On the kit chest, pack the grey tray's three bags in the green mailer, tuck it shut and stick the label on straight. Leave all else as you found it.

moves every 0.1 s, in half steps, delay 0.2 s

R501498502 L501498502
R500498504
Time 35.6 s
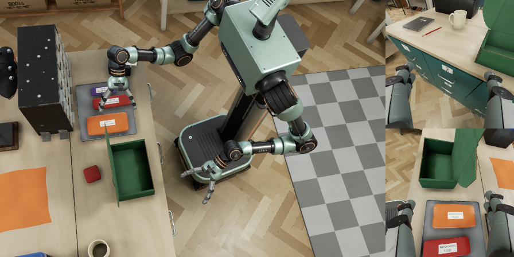C566 R463864429498575434405478478126t500425646i512574647m488574647e532852497 L549884346437554445436504577126t500575645i512426647m488426647e665850392

R500498509 B500502502
R499498516500502500500 B500503503
R497498520 B500505505
R495498525500502500500 B500506507
R492498533500504500500 B500508508
R492498538500504500500 B501509509
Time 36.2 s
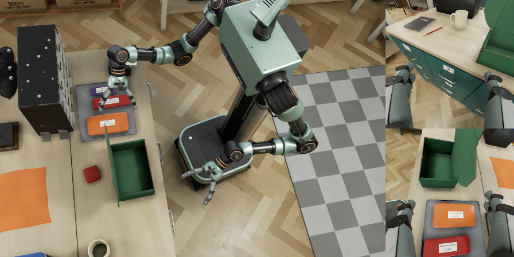C566 R463864429498575434405479478126t500425646i512574647m488574647e531852497 L551884344437554444435504576126t500575645i512426647m488426647e667850391

R489498544500504500500 L503498501 B501511511
R486498548500504500500 B501512512
R488498551500506500500 B500512513
R488498556500506500500 B500513515
R485498559498506501500 B500514515
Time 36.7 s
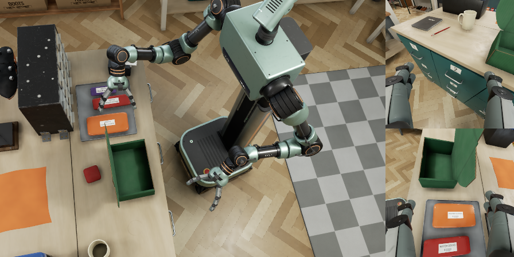C566 R463864429498575434405479478126t500425646i512574647m488574647e529853500 L558884336439554441432504574126t500575645i512426647m488426647e672850388

R483498565498506501500 B501516516
R483498565500506500500 B501516516
R483498563500506500500 B500516517
R482500565500508500500 B500516517
R484498566500508500500 B501516517
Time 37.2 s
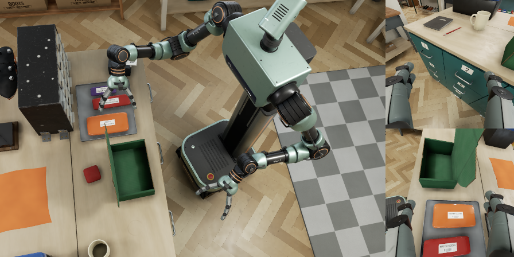C566 R463864429498575433405478478126t500425646i512574647m488574647e528851505 L569884325443554438428504569126t500575645i512426647m488426647e680850384

R484498569500506500500 B501517517
R481498568500506500500 B500517517
R482500565500506500500 B500516517
R485498564500506500500 B500515517
R485498559500506500500 B501514516
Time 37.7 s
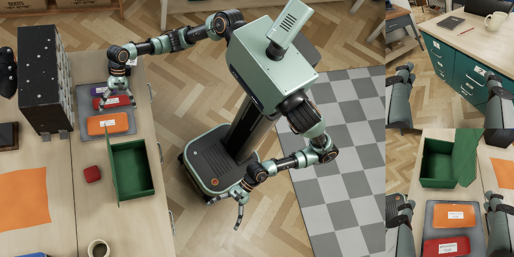C566 R463864429498575434405479478126t500425646i512574647m488574647e527845511 L582884315447554434424504565126t500575645i512426647m488426647e689850380

R484498557500506500500 B501514515
R483498556500506500500 B501514514
R489498548500506500500 B500512512
R490498543 B500511511
R490498543501504502500 B500510511
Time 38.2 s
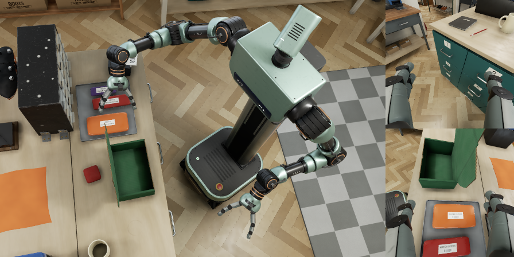C566 R463864429498575434405479478126t500425646i512574647m488574647e527835515 L594884306451554431420504560126t500575645i512426647m488426647e696850377

R490498539 B500509510
R494498528500504500500 B500507508
R494500523 B501506506
R496498518 B501505504
R499498512 B500503503
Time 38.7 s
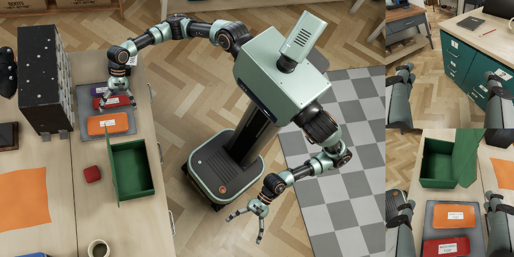C566 R464864429498575434405478478126t500425646i512574647m488574647e527828516 L602884301454554430418504557126t500575645i512426647m488426647e701850376

R501498506
hold
hold
hold
hold
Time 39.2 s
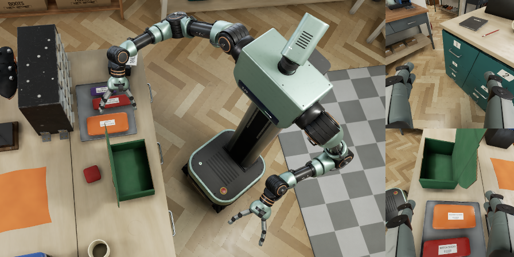C566 R464864429499575434405478478126t500425646i512574647m488574647e527826516 L603884300454554429418504556126t500575645i512426647m488426647e702850376

hold
hold
hold
R501500502502504499500t500502500i500498500m500498500 L499496503500506496500t500497500i500503500m500503500
R499504503504508498500t500511500i500489500m500489500 L495496503499512489500t500489500i500511500m500511500
